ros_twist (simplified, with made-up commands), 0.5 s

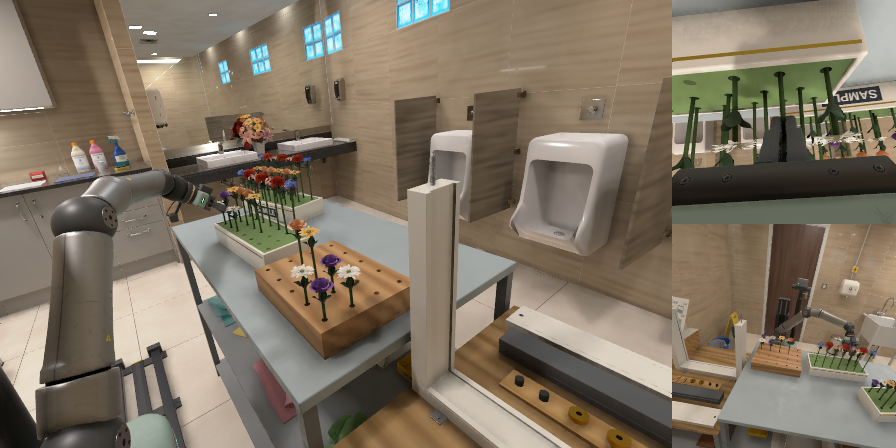R 477 554 260, 79 5 -61, -6 100 0, 5. Base. Camera 195 -524 566, 52 78 -35, 81 -58 -10

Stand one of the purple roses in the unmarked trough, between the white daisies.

twist: {linear: {x: 0.000, y: 0.000, z: -0.075}, angular: {x: 0.00, y: 0.00, z: 0.00}}
gripper: {position: 0.000}
cmd_vel: {linear: {x: 0.000, y: 0.000}, angular: {z: 0.000}}
